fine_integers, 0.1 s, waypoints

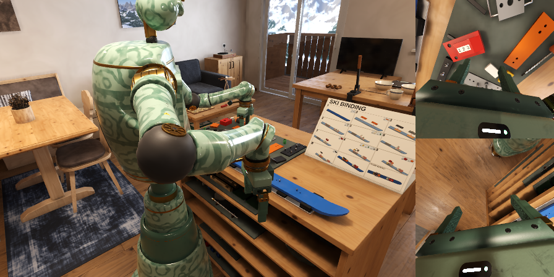R 282 -371 175, 1 0 -100, -1 100 0, 110. L 462 346 85, -1 -1 -100, 64 77 -1, 63. Base. Camera 88 -904 653, 12 89 -44, 99 -15 -4
28209,-37123,17513,-127,31298,-17,11000,46210,34643,8503,-10632,-29505,177,6332,0,0,0

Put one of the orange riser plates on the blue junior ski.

28166,-37079,17574,-2,31419,5,11000,47671,42106,8498,-13267,-28502,77,6332,6,-52,-11
